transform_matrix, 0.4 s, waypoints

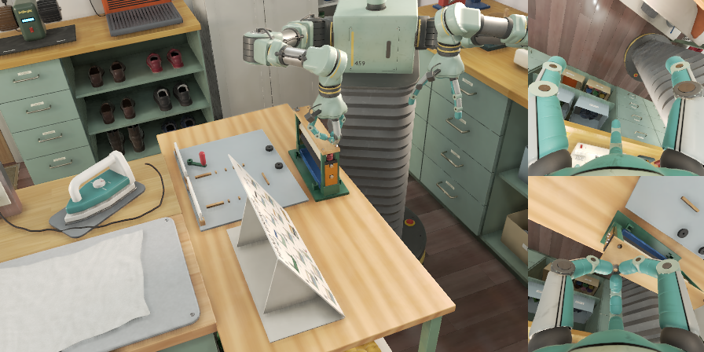R 542 -93 1095, 0 -1 -100, -87 -50 0, 12, tips 0 -14 132, 12 7 132, -13 7 133. L 401 212 1154, 0 0 -100, 0 -100 0, 142, tips 0 82 147, 71 -41 147, -71 -41 147. Base. Camera 1751 65 1875, -77 -23 -59, -23 97 -9
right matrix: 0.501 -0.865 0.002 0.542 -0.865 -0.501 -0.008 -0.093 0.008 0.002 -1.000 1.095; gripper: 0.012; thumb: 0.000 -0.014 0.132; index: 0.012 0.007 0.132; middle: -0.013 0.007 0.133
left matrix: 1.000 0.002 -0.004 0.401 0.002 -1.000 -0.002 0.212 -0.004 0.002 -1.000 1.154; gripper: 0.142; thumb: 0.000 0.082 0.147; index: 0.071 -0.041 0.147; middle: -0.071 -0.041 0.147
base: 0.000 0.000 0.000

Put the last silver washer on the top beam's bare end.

right matrix: 0.459 -0.888 0.009 0.543 -0.888 -0.459 -0.005 -0.074 0.009 -0.006 -1.000 1.097; gripper: 0.000; thumb: 0.000 -0.011 0.131; index: 0.008 0.005 0.130; middle: -0.008 0.005 0.130
left matrix: 1.000 0.002 -0.002 0.400 0.002 -1.000 -0.002 0.211 -0.002 0.002 -1.000 1.154
base: 0.000 0.000 0.001
